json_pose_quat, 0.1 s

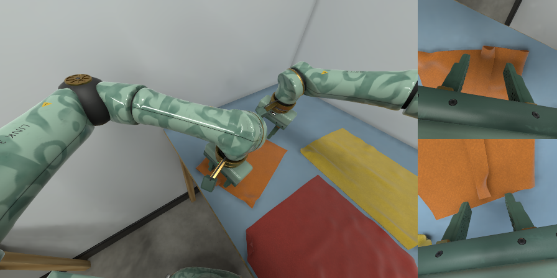R 596 -153 882, 11 13 -99, 60 78 17, 52. L 395 -2 885, 11 13 -99, 65 74 17, 52. Base. Head 6 49. Camera 179 8 1288, 66 6 -75, 10 -100 0
{"right": {"position": [0.596, -0.153, 0.882], "rotation": [0.029, 0.323, 0.943, 0.079], "gripper": 0.052}, "left": {"position": [0.395, -0.002, 0.885], "rotation": [0.027, 0.352, 0.932, 0.080], "gripper": 0.052}, "base": [0.000, 0.000, 0.000], "head": [0.099, 0.850]}

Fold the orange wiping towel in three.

{"right": {"position": [0.593, -0.157, 0.885], "rotation": [0.015, 0.339, 0.937, 0.089], "gripper": 0.057}, "left": {"position": [0.391, -0.005, 0.888], "rotation": [0.030, 0.398, 0.913, 0.090], "gripper": 0.056}, "head": [0.099, 0.849]}
